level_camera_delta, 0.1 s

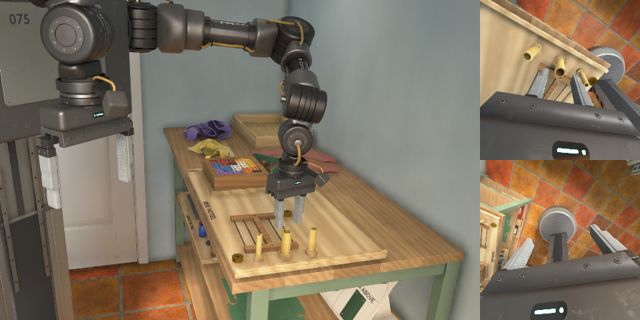R -203 246 581, 0 100 0, -56 0 -83, 110. L 131 478 946, 0 100 0, -86 0 -51, 44. Base. Camera 593, 1 33 94, 100 -3 0

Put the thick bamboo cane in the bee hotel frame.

R500500500 L500506500 B500500500
